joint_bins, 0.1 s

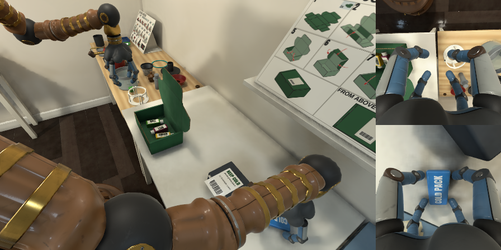R joints 47 46 -62 54 40 -82 -1, 741 -500 18, 0 0 -100, 100 -1 0, 97, tips 0 -58 179, 58 0 178, 0 58 179, -58 0 179. L joints 87 46 -103 127 47 -106 -6, 475 323 177, 0 0 -100, -71 70 0, 70, tips 0 45 179, 45 0 179, 0 -45 179, -44 0 179. Torso joints 511. Base. Camera 367 -547 651, 36 62 -70, 88 -47 3

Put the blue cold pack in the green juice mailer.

128 128 128 128 128 128 128 112 128 133 128 124 128 128 128 123 128 132 128 128 128 128 128 128 128 128 128 91 128 128 128 128 128 128 128 128 128 128 128 128 128 128 128 128
